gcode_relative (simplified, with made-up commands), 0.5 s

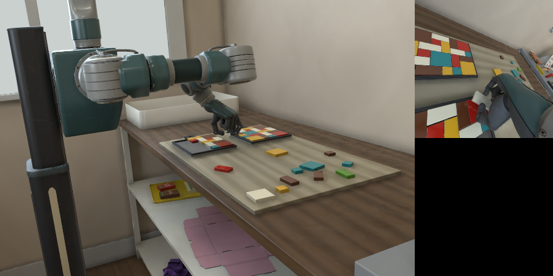R 490 80 54, 1 0 -100, 75 -66 1, 11, tips 18 29 107, 18 64 108, 6 45 63, -10 43 56, -22 42 51. Base. Camera -97 -1101 400, 38 89 -25, 91 -41 -7

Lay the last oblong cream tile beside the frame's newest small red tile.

G91 G1 X-51.2 Y64.6 Z1.9 A-0.1 B-0.1 C20.0 S0.0
